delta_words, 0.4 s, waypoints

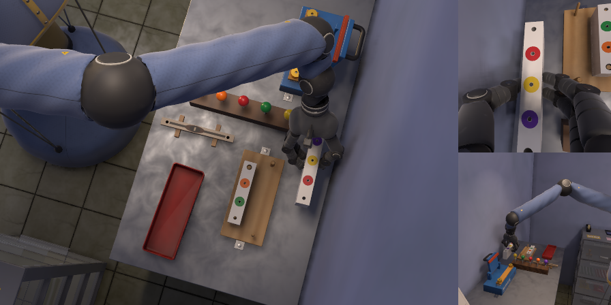R 191 1347 227, 6 86 -51, -94 21 25, 27, tips 0 -27 175, 15 21 177, -15 24 177. Base. Camera 2225, -1 98 18, 100 1 0

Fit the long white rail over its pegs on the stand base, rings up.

R left 7 up 30 near 3 close 15t500519493i500483494m500484495 B500500500
